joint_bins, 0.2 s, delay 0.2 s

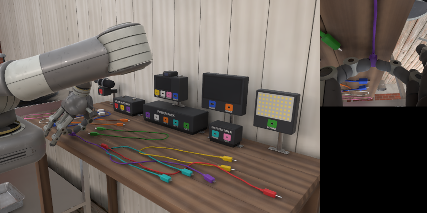R joints 63 73 90 142 -87 69 -128, 357 155 27, -10 35 -93, -99 -6 8, 8, tips 0 -17 159, 30 94 176, 0 14 160, -30 95 176. Torso joints 718. Base. Camera -116 -783 392, 70 67 -25, 69 -72 0

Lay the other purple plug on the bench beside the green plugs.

127 128 127 127 128 128 127 0 128 125 130 128 127 128 128 132 132 128 126 129 128 128 128 128
